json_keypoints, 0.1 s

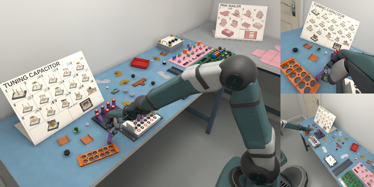R 627 65 72, 12 32 -94, 94 -35 0, 7, tips 16 30 124, 16 60 125, 6 44 72. Base. Camera 183 582 797, 40 -69 -60, -85 -52 3
{"arm": {"points": [612.1, 26.9, 185.3, 614.0, 69.8, 72.4, 639.5, 60.1, 72.5], "thumb": [15.7, 29.5, 124.1], "index": [15.6, 59.9, 125.5], "middle": [6.0, 43.7, 71.5]}, "base": [0.0, 0.0, 0.000]}

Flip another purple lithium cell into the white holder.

{"arm": {"points": [618.6, 36.5, 205.1, 616.8, 72.7, 90.0, 640.0, 65.7, 90.0], "thumb": [15.7, 31.6, 124.4], "index": [15.8, 58.3, 125.0], "middle": [6.0, 43.5, 71.2]}}
